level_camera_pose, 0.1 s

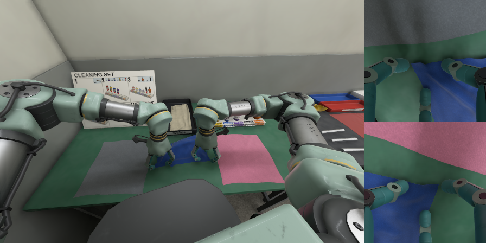R 106 489 294, 10 99 -10, -20 -8 -98, 53, tips 0 -35 146, 30 17 147, -29 17 147. L -100 488 266, -9 99 -11, -37 7 93, 52, tips 0 34 147, 30 -17 146, -29 -17 147. Base. Head -17 43. Camera 507, 0 69 73, 100 0 0
R526622324510599490480492402053t500500500i500500500m500500500 L475622317491599489463507593052t500500500i500500500m500500500 B500500500 E500500

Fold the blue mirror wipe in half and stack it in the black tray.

R526623324510599490480492402053 L475623317491599489463506593052t500499500i499500500
